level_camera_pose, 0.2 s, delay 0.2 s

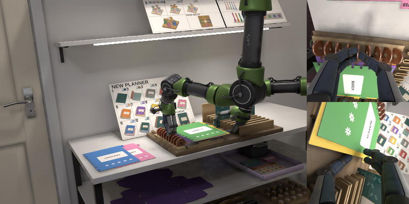R 271 457 1498, -73 55 42, -47 -84 27, 27, tips 0 -23 145, 12 21 147, -12 21 146. L 37 449 1443, 2 100 -4, -40 4 92, 0, tips 0 8 144, 12 -8 145, -12 -8 146. Base. Camera 1295, -2 21 98, 100 8 0
R568614625427555542453416527027t500500500i500500500m500500500 L509612611502600496460504592000t500500500i500500500m500500500 B500500500

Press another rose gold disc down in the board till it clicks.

R568614625427554541453416527027t500500501 L509611611501600497460503592000t500474484i500521489m500522488
